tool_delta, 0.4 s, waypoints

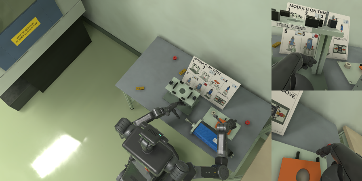R 521 1955 463, 1 100 0, 86 0 51, 96, tips 15 -11 123, 23 104 125, 6 106 125, -10 41 66, -21 39 59. L 173 1931 584, 74 62 -25, -43 16 -89, 96, tips 15 12 123, 21 -106 124, 4 -106 125, -13 -107 122, -28 -104 102. Base. Camera 2026, -10 92 37, 99 10 0

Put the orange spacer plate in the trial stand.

R500494515500500448500t500500500i500500500m500499500r500500500l500500500 L500500500m500500500 B500500500
